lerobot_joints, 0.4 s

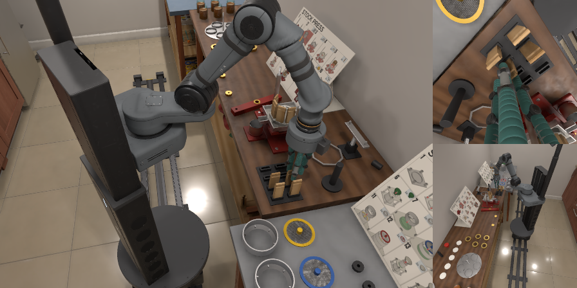R joints 35 24 27 118 -11 41 48, 353 -368 875, -1 0 -100, -89 45 1, 26. Torso joints 722. Base. Camera -219 -708 1648, 42 55 -72, 79 -62 -1
{"j1.pos": 35.2, "j2.pos": 23.8, "j3.pos": 26.6, "j4.pos": 118.1, "j5.pos": -11.2, "j6.pos": 41.2, "j7.pos": 47.6, "grip.pos": 20, "t1.pos": 721.8, "forward.pos": 0.0, "left.pos": 0.0, "turn_left.pos": 0.0}

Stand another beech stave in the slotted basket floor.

{"j1.pos": 35.3, "j2.pos": 23.9, "j3.pos": 26.8, "j4.pos": 118.3, "j5.pos": -10.4, "j6.pos": 40.4, "j7.pos": 47.2, "grip.pos": 0, "t1.pos": 721.8, "forward.pos": 0.0, "left.pos": 0.1, "turn_left.pos": 0.0}
